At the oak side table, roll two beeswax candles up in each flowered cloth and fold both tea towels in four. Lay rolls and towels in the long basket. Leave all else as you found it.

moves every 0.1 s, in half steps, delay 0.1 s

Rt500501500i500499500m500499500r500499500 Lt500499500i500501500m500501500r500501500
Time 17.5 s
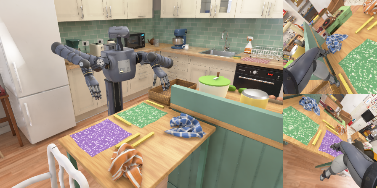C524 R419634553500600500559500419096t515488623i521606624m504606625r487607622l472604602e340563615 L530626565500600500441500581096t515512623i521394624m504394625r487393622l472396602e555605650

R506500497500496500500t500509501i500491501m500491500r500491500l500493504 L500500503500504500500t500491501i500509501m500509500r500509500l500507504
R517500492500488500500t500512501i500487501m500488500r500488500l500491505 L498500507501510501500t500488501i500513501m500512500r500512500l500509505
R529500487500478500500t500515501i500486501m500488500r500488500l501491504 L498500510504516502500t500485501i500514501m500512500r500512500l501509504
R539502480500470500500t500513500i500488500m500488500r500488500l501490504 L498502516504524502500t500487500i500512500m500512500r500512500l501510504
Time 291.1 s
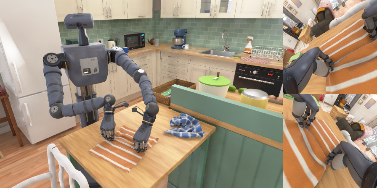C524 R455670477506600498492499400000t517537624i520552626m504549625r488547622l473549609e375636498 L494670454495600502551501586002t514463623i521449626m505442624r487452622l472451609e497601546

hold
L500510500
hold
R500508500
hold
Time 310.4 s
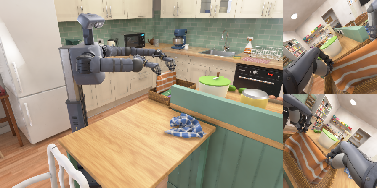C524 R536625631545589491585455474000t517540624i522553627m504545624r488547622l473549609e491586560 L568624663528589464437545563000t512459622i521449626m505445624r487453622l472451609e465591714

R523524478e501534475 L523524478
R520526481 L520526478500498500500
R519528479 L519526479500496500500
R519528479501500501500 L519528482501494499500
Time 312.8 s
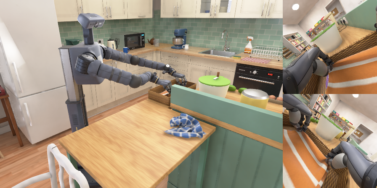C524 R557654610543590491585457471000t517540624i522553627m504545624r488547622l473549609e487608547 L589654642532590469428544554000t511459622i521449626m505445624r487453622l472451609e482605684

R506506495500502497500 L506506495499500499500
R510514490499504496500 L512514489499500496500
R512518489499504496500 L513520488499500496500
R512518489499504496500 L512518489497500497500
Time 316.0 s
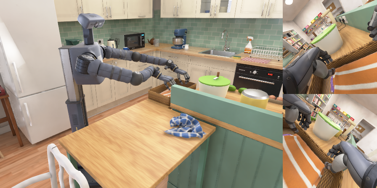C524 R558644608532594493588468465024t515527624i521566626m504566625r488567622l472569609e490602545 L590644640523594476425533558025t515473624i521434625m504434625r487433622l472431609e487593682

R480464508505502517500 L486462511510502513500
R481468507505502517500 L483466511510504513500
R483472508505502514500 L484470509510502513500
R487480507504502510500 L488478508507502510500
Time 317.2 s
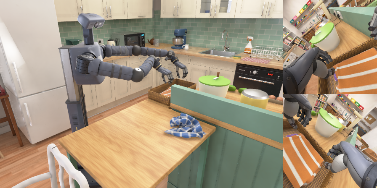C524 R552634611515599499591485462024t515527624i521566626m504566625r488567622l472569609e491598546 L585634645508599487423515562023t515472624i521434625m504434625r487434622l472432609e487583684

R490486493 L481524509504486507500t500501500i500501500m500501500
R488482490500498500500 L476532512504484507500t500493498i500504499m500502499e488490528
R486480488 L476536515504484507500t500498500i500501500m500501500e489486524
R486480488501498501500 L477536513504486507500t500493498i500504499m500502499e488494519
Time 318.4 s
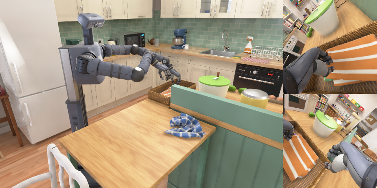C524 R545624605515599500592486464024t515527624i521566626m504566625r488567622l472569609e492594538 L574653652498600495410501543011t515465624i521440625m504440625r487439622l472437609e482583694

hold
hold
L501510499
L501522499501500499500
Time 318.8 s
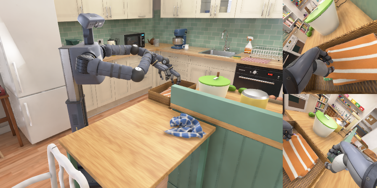C524 R544624605515599500592486464024t515527624i521566626m504566625r488567622l472569609e492594538 L574654652498600494410501543011t515466624i521440625m504440625r487439622l472437609e482583694

L501528499
L503526500
L503526497
L503524497
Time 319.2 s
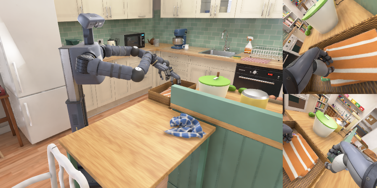C524 R545624605515599500592486464024t515527624i521566626m504566625r488567622l472569609e492594538 L574660652499600495409501543011t515466624i521440625m504440625r487439622l472437609e483587692

L500514497
L500502500
hold
hold
L496500501500498500500
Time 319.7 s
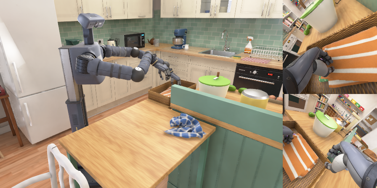C524 R544624605515599500592486464024t515527624i521566626m504566625r488567622l472569609e492594538 L574662652499600495410501543011t515466624i521440625m504440625r487439622l472437609e483588691

L493500501
L490500504500496500500
L484500504500496500500e495480513
L483500505500496500500e494478514
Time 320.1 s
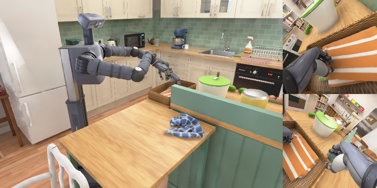C524 R545624605515599500592486464024t515527624i521566626m504566625r488567622l472569609e492594538 L573662653499600495408501540011t515466624i521440625m504440625r487439622l472437609e482586694

L483500505500494500500t501501500e492486515
L483502505500494500500
L486500502500496500500
L489500502
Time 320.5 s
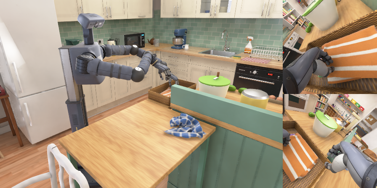C524 R545624605515599500592486464024t515527624i521566626m504566625r488567622l472569609e492594538 L569662653499600495407501537011t515466624i521440625m504440625r487439622l472437609e481583696

L491502503500498500500
hold
Lt500501501
hold
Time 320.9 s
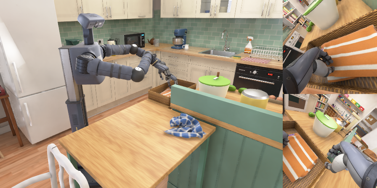C524 R545624605515599500592486464024t515527624i521566626m504566625r488567622l472569609e492594538 L568662654500600495407501536012t515466624i521440625m504440625r487439622l472437609e480582698

hold
Lt500502500
hold
L500492500t499502500
L500480500500502500500
L504464499500506500500
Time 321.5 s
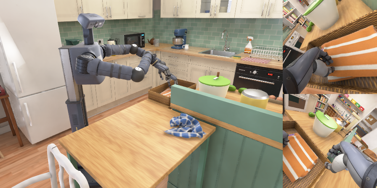C524 R545624605515599500592486464024t515527624i521566626m504566625r488567622l472569609e492594538 L568661654499600495407501536013t515467625i521440625m504440625r487439622l472437609e480582698

L509452497500508500500t500499500
L514448498499510499500
L521450496497512497500
L530456494497514497500
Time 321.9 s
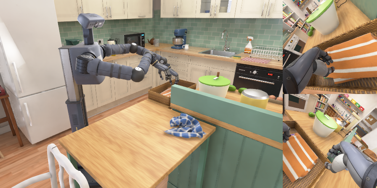C524 R544624605515599500592486464024t515527624i521566626m504566625r488567622l472569609e492594538 L571650653500600494410503543012t515467625i521440625m504440625r487439622l472437609e480580698

L537462493497514497500
L541468488497514497500
L544470489497514494500
L541476488497514494500
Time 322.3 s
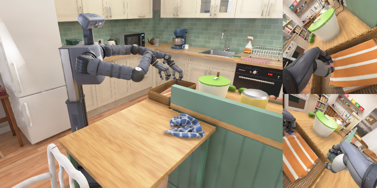C524 R545624605515599500592486464024t515527624i521566626m504566625r488567622l472569609e492594538 L580642651502600492415506553012t515467625i521440625m504440625r487439622l472437609e484583690

L540482490497512494500
L533486491499510496500
L524492494500508497500
L514496498500504497500
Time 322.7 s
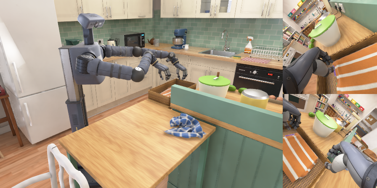C524 R545624605515599500592486464024t515527624i521566626m504566625r488567622l472569609e492594538 L587639649504599490420509559012t515467625i521440625m504440625r487439622l472437609e489585680

L504498499
hold
hold
R496496496499496501500t500498500i500502500m500502500r500502500l500502500 L492486500499498499500t500501500i500498500m500499500r500499500l500499500
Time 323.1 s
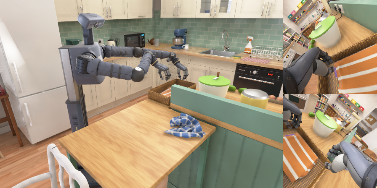C524 R544624606515599500592486464024t515527624i521566626m504566625r488567622l472569609e492594538 L588639649505599490421510560012t515467625i521440625m504440625r487439622l472437609e490585676

R490490493t500497500i500503500m500503500r500503500l500503500 L483470499499494499500t500509500i500491500m500491500r500491500l500491500e477472560
R485484492501494501500 L470452501499490496500i500491500e469456578
R479482492501492501500 L456444497499490496500e461450584
R478482491501490501500 L448442497497488497500e457448574
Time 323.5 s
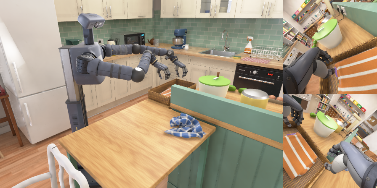C524 R542621604514599501594487468030t515524624i521569626m504569625r488570622l472571609e492593534 L582630649508599489417512555029t515475625i521431625m504431625r487431622l472429609e484577692

R479482489500490503500e502482476 L445446494497488497500e459444561
R481482488499492501500e504468472 L442452491499486499500
R481480488499492501500e504458472 L439454491499486501500
R479482489500490503500e502464476 L435460492499486501500
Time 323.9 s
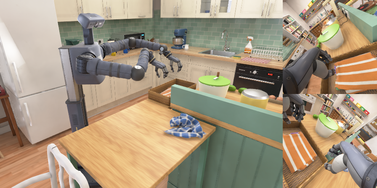C524 R537617602513599502596488475030t515524624i521569626m504569625r488570622l472571609e492587529 L569618648511599489412515545030t515475625i521431625m504431625r487430622l472428609e474564704

R479482489501490501500e499476476 L435464492499486501500
R480484491501492501500 L438468492499488501500
R483486491500494503500 L446474493500490503500
R487488493500494503500 L458484496500492503500
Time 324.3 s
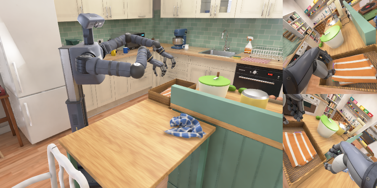C524 R532613600511599503598489481030t515524624i521569626m504569625r488570622l472571609e492584524 L556611647512599490408515537030t515475625i521431625m504431625r487430622l472428609e466557711

R493492496 L469490496500494500500
R496496498500498500500 L483494497500496500500
hold
hold
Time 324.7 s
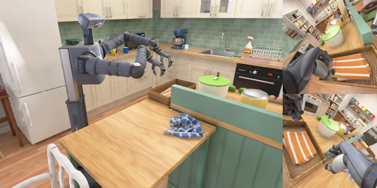C524 R531612599511599503598490483030t515524624i521569626m504569625r488570622l472571609e492583523 L551610646512599490407515534030t515475625i521431625m504431625r487430622l472428609e463556713

hold
hold
hold
B500500493
B500500481
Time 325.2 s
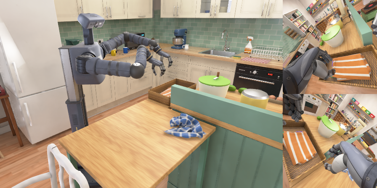C524 R531612599511599503598490483030t515524624i521569626m504569625r488570622l472571609e491584522 L552610646512599490407514534030t515476625i521431625m504431625r487430622l472428609e464556712

R500500497 B500500467
L502500493 B500500455
R502500493 B500500444
R500500494 B500500436
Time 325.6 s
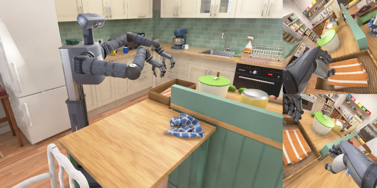C524 R531612587511599502596490474030t515524624i521569626m504569625r488570622l472571609e485584514 L556610632511599489410515542030t515475625i521431625m504431625r487430622l472428609e474556706

L500500497 B500500431
B500500428
B500500427
B500500429
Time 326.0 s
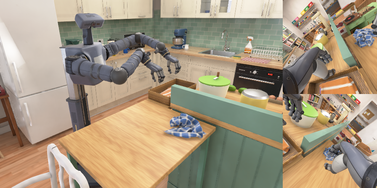C524 R526612558511599500589490455030t515524624i521569626m504569625r488570622l472571609e465584497 L560610596508599487421514560030t515475625i521431625m504431625r487430622l472428609e495556686

B500500433
B500500440
B500500450
L498498504 B500500461
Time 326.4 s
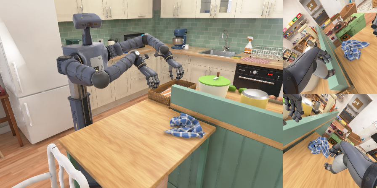C524 R514612528511599497576490436030t515524624i521569626m504569625r488570622l472571609e439584482 L555610559505599486437514576030t515475625i521431625m504431625r487430622l472428609e514556658

L500498506500500500500 B500500474
R501498504 L501500504 B500500487
R503500506 L503500506
R501500504
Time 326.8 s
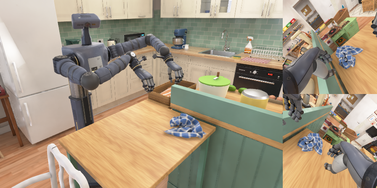C524 R509612520511599497572490431030t515524624i521569626m504569625r488570622l472571609e433584480 L552610548504599486442514580030t515475625i521431625m504431625r487430622l472428609e517556652

hold
hold
hold
B500500499
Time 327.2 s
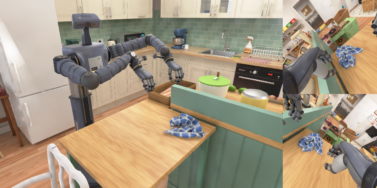C524 R509612521511599497572490431030t515524624i521569626m504569625r488570622l472571609e434584480 L553610549504599485442514580030t515475625i521431625m504431625r487430622l472428609e517556653

B500500490
B500500475
B500500459
R496500493 L496500493 B500500447
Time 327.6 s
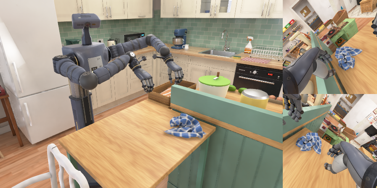C524 R506612516510599496568490427030t515524624i521569626m504569625r488570622l472571609e426584478 L550610542503599485446514583030t515476625i521431625m504431625r487430622l472428609e521556644

B500500438
L497498494 B500500433
B500500433
B500500437
